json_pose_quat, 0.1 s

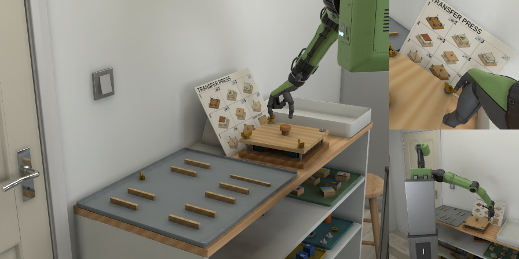R 112 -716 104, -3 9 -100, 80 -59 -8, 42, tips 15 8 124, 15 86 125, 7 43 74, -10 40 66. Base. Camera 631 1408 766, -8 -95 -31, -100 9 -2
{"arm": {"position": [0.112, -0.716, 0.104], "rotation": [0.047, -0.892, -0.449, -0.006], "gripper": 0.042, "thumb": [0.015, 0.008, 0.124], "index": [0.015, 0.086, 0.125], "middle": [0.007, 0.043, 0.074], "ring": [-0.010, 0.040, 0.066]}, "base": [0.000, 0.000, 0.000]}

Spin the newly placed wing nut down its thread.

{"arm": {"position": [0.102, -0.711, 0.105], "rotation": [0.062, -0.887, -0.458, -0.002], "index": [0.015, 0.086, 0.126], "middle": [0.007, 0.044, 0.073], "ring": [-0.009, 0.040, 0.066]}}
